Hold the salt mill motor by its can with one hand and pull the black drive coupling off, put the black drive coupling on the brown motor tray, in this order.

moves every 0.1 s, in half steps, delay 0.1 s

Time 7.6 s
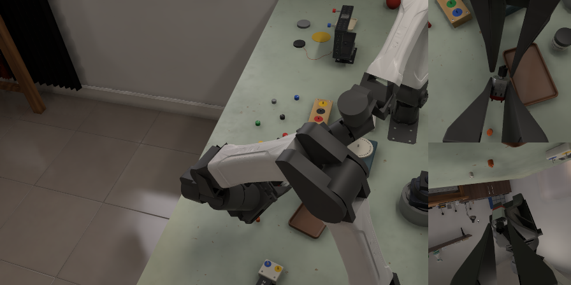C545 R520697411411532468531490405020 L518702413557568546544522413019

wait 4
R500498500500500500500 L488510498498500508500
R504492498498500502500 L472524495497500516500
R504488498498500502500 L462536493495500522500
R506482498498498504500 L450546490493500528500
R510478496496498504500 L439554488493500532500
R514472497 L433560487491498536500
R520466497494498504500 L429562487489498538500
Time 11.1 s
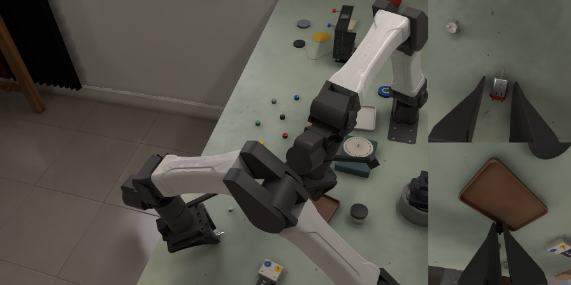C545 R533713407471595493526501404009 L476724397524597506520501402036

R502512500 L483438475500500502500
R500506500502500496500 L474434459502500504500
L474442457502500508500
L481458469504500510500
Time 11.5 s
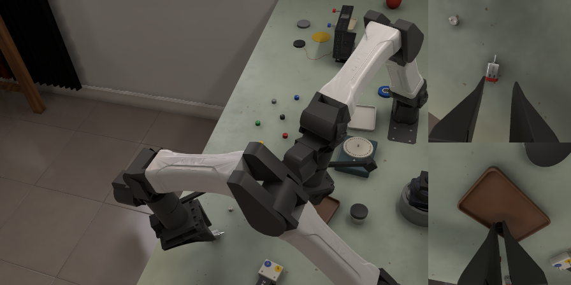C545 R533715407478598496526502404009 L474715393525597506520501402036

L489476482
L496488492
hold
hold
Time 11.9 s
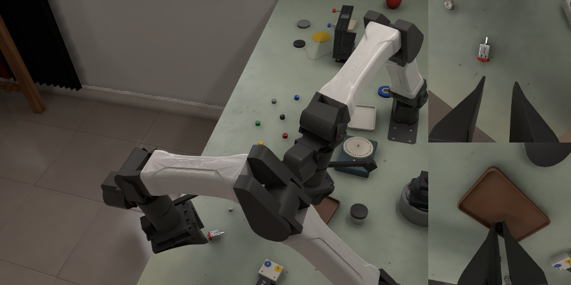C545 R533715407478598496526502404009 L471710388521597508520504402036

R498516500496500498500
R498530500494500496500
R500534502494500496500
R500528502496500498500
R500522500
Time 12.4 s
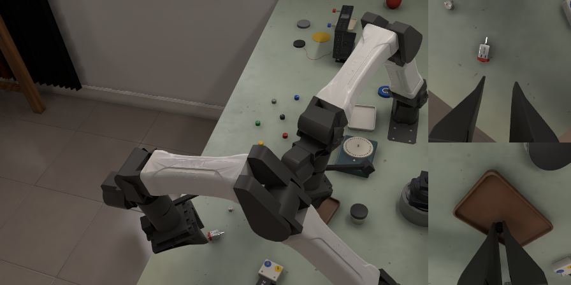C545 R533719407480598493526499404009 L471710388521597508520504402036

R500516500
R500510502
hold
hold
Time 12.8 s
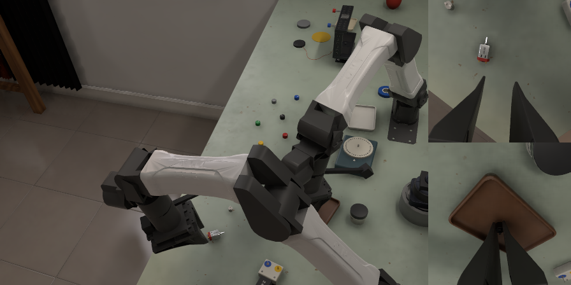C545 R533722407479598492526498404009 L471710388521597508520504402036

hold
R500506502500500498510
hold
hold
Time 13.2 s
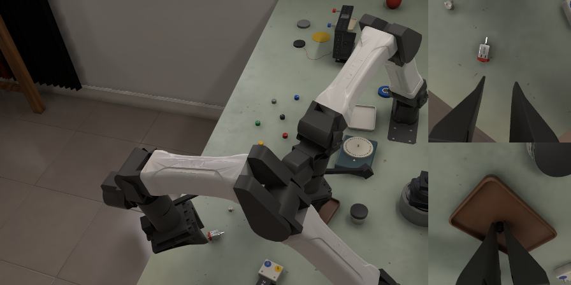C545 R533722407480598492526498404019 L471710388521597508520504402036

hold
R500500502500500500505
R502478504
R502454508
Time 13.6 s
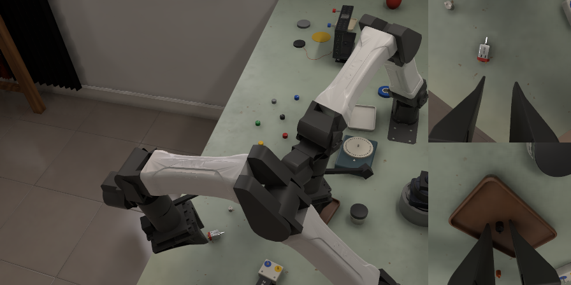C545 R533722407480598492527497404024 L471710388521597508520504402036

R507430522
R511420536
R514430539
R511452532500500500503
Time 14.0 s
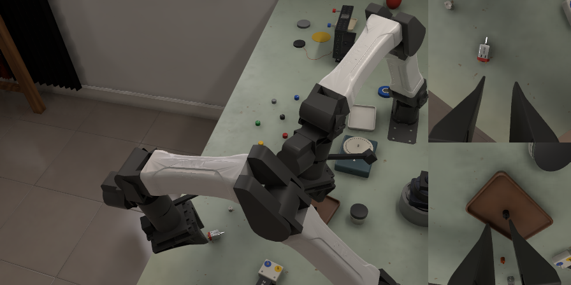C545 R535712411480598492526498404024 L471710388521597508520504402036

R509478520
hold
R502496502
hold
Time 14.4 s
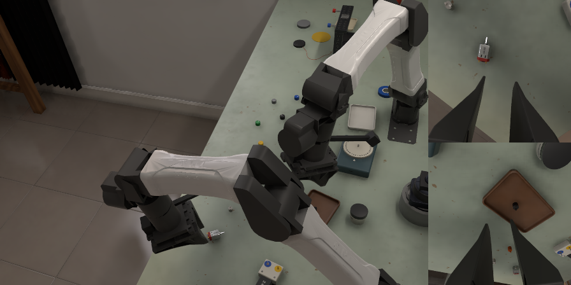C545 R536706415480598493526498404027 L471710388521597508520504402036

hold
hold
hold
hold
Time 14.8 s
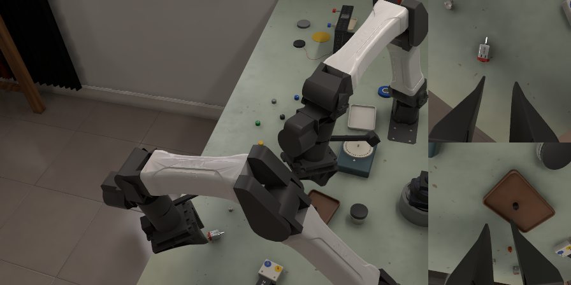C545 R536706415480598493526498404027 L471710388521597508520504402036

hold
hold
hold
hold
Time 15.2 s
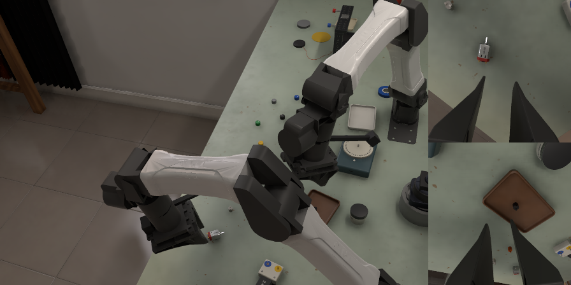C545 R536706415480598493526498404027 L471710388521597508520504402036

done
